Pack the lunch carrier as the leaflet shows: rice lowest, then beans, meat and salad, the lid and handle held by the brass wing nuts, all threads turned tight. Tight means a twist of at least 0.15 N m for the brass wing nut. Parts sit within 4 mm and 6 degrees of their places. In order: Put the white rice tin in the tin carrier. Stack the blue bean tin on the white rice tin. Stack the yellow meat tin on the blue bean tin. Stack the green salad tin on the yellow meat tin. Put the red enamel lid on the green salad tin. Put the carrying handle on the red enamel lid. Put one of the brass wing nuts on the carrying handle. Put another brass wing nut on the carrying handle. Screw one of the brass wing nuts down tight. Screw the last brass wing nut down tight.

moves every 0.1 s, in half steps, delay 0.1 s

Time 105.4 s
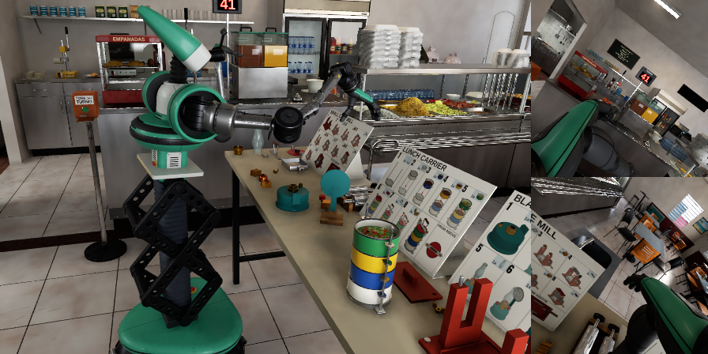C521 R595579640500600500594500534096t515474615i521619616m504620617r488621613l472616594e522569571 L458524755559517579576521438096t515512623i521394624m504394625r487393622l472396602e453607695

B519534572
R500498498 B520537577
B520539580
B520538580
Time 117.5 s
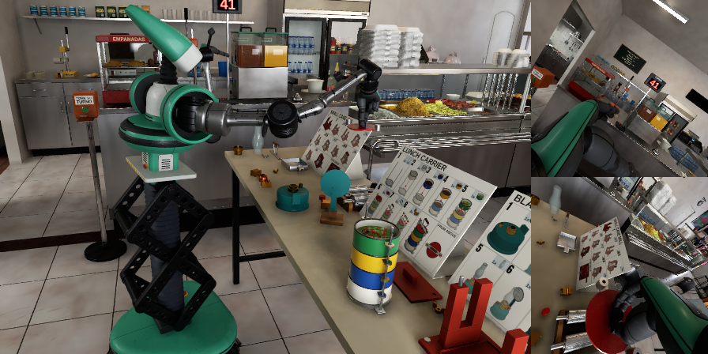C521 R592574608503600500530499596018t515529624i523561625m505563625r490543556l478541551e517563559 L445524747556517581578521442096t515512623i521394624m504394625r487393622l472396602e441607690

B498472459
B497462446
B496454435
B495450428
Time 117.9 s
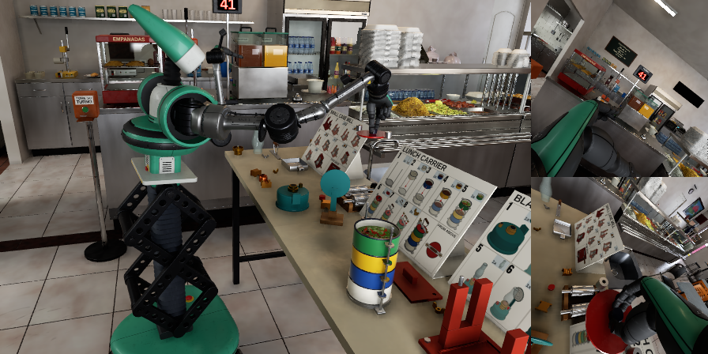C521 R595574575503600499541500591018t515529624i523561625m505563625r490543556l478541551e515562539 L467524732566517573570521432096t515512623i521394624m504394625r487393622l472396602e453607677

B494448424
B494448424
B494451427
B495455433
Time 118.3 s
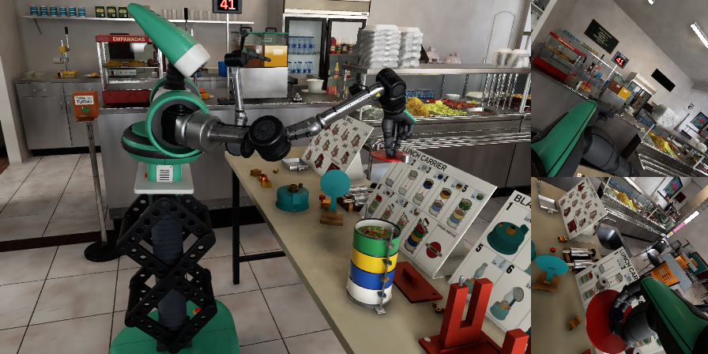C521 R591575515502600499560500580018t515529624i523561625m505563625r490543556l478541551e505562499 L500524696580517558554521419096t515512623i521394624m504394625r487393622l472396602e474607647

B496462443
Rt501516496i499490497m501493497 B498470456
B499481471
B500491487
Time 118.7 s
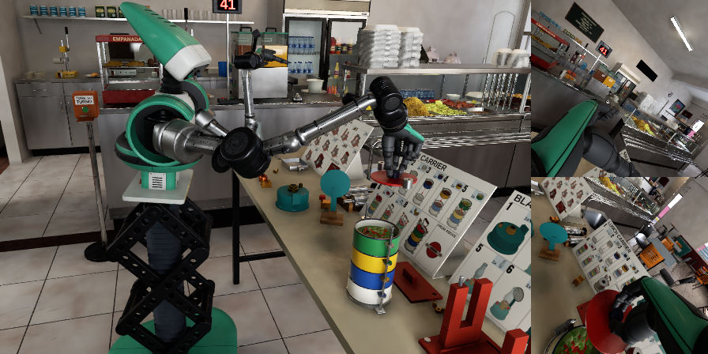C521 R580575474502600499571499570018t515529624i524561625m506563625r490543556l478541551e491562470 L517524667588517545541521411096t515512623i521394624m504394625r487393622l472396602e485607621

hold
hold
hold
hold
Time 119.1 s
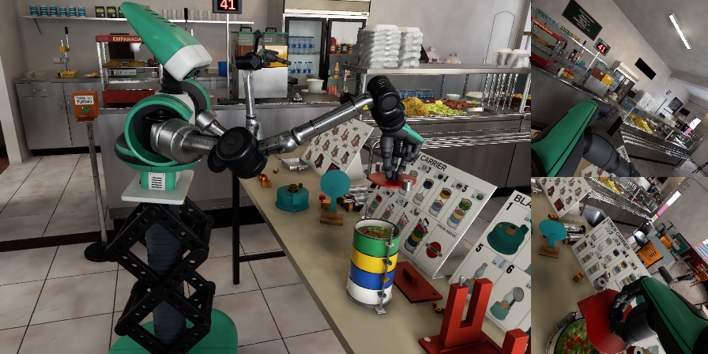C521 R579574473502600498572500569018t514529625i524561625m506563625r490543556l478541551e489563466 L518524667588517544540520411096t515512623i521394624m504394625r487393622l472396602e486607617

hold
R496516491
R494532489
R491552483500502500500
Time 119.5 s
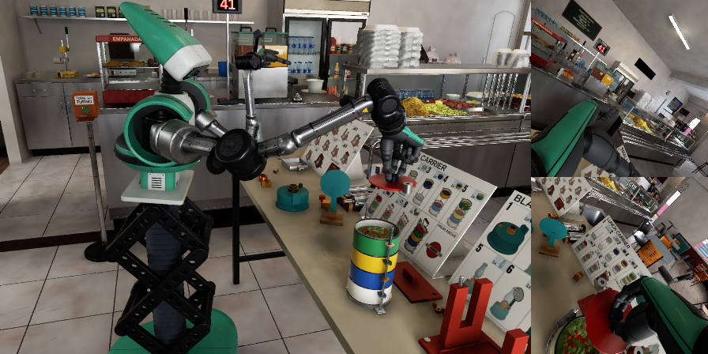C521 R578577471502600499572500569018t514529625i524561625m506563625r490543556l478541551e489563465 L518524666588517544540521411096t515512623i521394624m504394625r487393622l472396602e486607617

R488560478502504500500
R488556478t503517495
R490542481500502500500
R496520491
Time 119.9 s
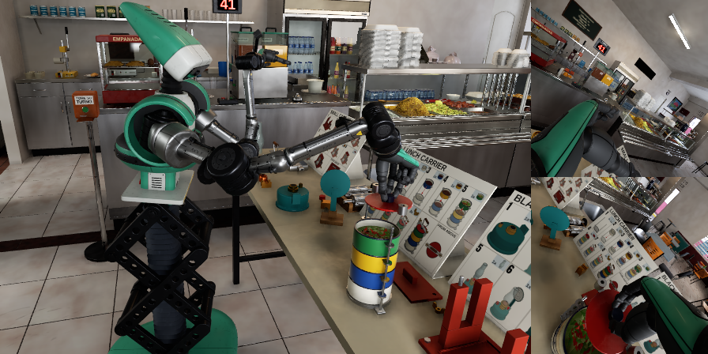C521 R576588468502600499573499568018t515529625i524561625m506563625r490543556l478541551e484570461 L518524666588517544540521411096t515512623i521394624m504394625r487393622l472396602e486607617

R498506498
hold
hold
hold
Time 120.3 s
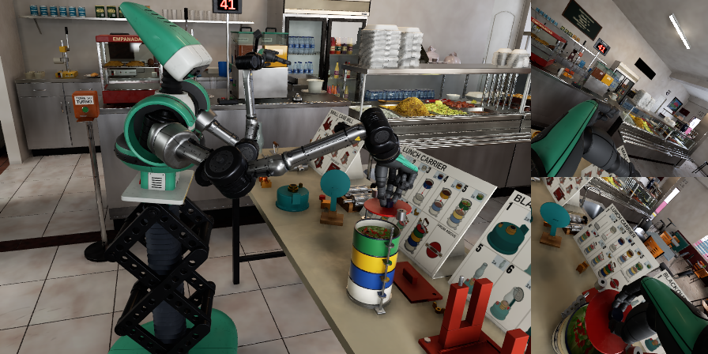C521 R576590467502600499574499568018t515529625i524561625m506563625r490543556l478541551e483572460 L518524666588517544540521411096t515512623i521394624m504394625r487393622l472396602e486607617

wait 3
R498498502
hold
hold
R500500500
R493502495502500500500
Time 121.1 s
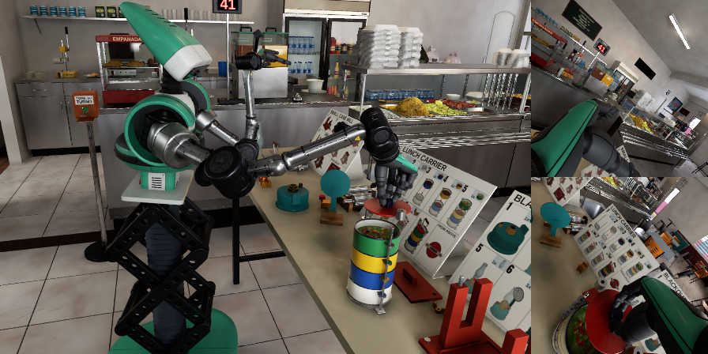C521 R576590467502600499574499568018t515529625i524561625m506563625r490543556l478541551e483572460 L518524666588517544540521411096t515512623i521394624m504394625r487393622l472396602e486607617

R480504490502498502500
R473508487502498502500t503517495i498490496
R477512488502498502500
R486512492
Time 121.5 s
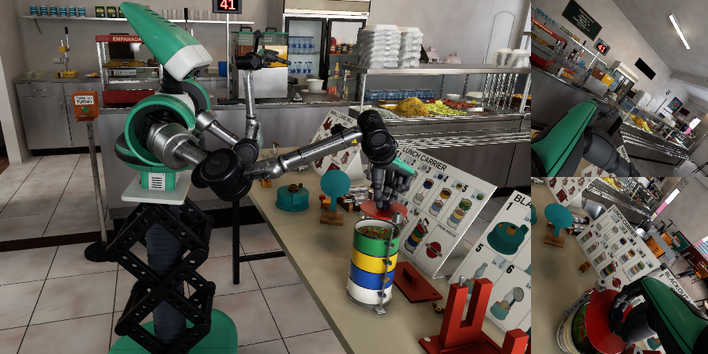C521 R573591465502600500573499568018t515529625i524561625m506563625r490543556l478541551e480573458 L518524666588517544540521411096t515512623i521394624m504394625r487393622l472396602e486607617

hold
hold
hold
hold
